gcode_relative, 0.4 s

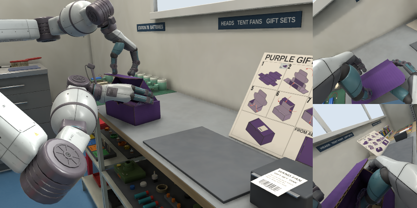R 744 -73 100, 86 30 -41, 36 -93 7, 88, tips 22 -9 153, 30 100 155, 6 99 155. L 716 29 197, -19 -3 -98, -97 -17 19, 60, tips 21 -18 153, 30 -99 155, 6 -98 155. Base. Camera 283 -1086 368, 44 86 -26, 88 -47 -6

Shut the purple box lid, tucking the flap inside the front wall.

T1 G91 G1 X-8.6 Y-7.5 Z4.7 A-1.0 B-2.6 C2.6 S71.0
T1 M100 (index) 0.0 -13.7 0.0
T1 M100 (middle) 0.0 -14.7 0.1
T2 M100 (thumb) 0.0 0.1 1.1
